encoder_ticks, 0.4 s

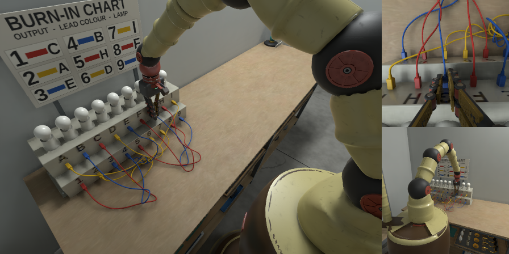R joints 21 40 19 74 0 44 -4, 687 -250 124, 5 -2 -100, 29 96 0, 12. Torso joints 221. Base. Camera 279 290 688, 28 -66 -70, -91 -41 2
2286,2498,2268,2891,2050,2549,2003,12,221,0,0,2048

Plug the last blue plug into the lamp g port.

2287,2489,2272,2901,2051,2541,2001,0,221,0,0,2048
